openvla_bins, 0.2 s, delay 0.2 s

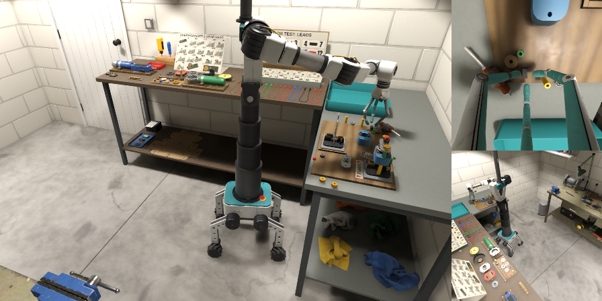R 789 -150 1602, 1 84 55, -64 -42 65, 31, tips 0 -22 200, 19 11 199, -19 11 200. Base. Camera 1658, -2 -84 -54

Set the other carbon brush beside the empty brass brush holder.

128 128 128 128 128 128 44 128 128 128 128 128 128 128 128 128 128 128 128
